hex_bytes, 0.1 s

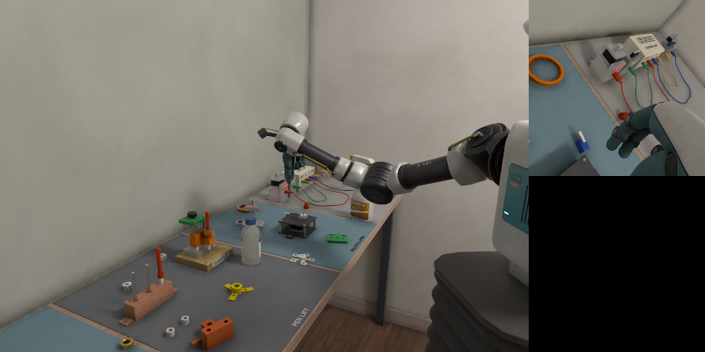R 84 368 1329, -1 100 0, 8 0 100, 39, tips 15 20 124, 24 73 126, 6 74 125, -10 40 66, -21 39 60. Base. Camera 567, 0 26 96, 100 1 0

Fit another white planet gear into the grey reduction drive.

80C7FC8018007F88009778008008008008008008008008008008008008008008008EC7E3877
